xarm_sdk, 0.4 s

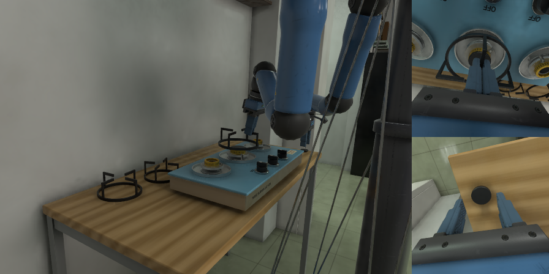R 398 -522 48, 0 0 -100, -20 98 0, 57. L 362 18 184, 21 3 -98, -20 98 -1, 5. Base. Camera -281 885 394, 69 -69 -22, -70 -71 2
right.set_servo_cartesian([398.4, -521.7, 47.9, 180.0, 0.0, -168.2])
right.set_gripper_position(518)
left.set_servo_cartesian([361.6, 17.8, 184.4, -179.3, 12.4, -168.1])
left.set_gripper_position(49)
base.move(0.0, 0.0, 0.0)

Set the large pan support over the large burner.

right.set_servo_cartesian([398.4, -519.9, 31.9, 180.0, 0.0, -168.2])
left.set_servo_cartesian([361.0, 17.6, 148.9, -180.2, 12.2, -168.2])
left.set_gripper_position(0)
